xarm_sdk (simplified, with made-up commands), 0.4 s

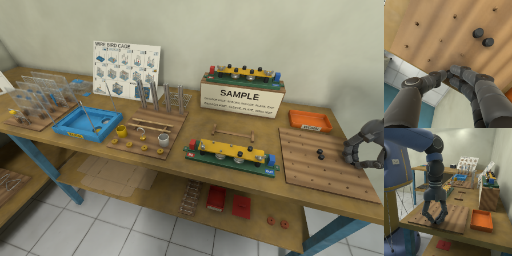R 719 -402 25, 0 0 -100, 82 58 0, 6, tips 0 -14 177, 15 14 178, -15 15 178. Camera 134 23 545, 70 27 -67, 36 -93 -1
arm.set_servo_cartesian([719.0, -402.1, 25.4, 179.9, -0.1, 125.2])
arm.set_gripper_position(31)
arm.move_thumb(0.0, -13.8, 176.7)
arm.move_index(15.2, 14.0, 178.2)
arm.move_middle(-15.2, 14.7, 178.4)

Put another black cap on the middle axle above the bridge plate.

arm.set_servo_cartesian([713.3, -377.6, 89.8, 179.7, -0.2, 126.1])
arm.set_gripper_position(0)
arm.move_thumb(0.0, -8.7, 175.0)
arm.move_index(15.2, 10.8, 177.2)
arm.move_middle(-15.2, 11.2, 177.2)
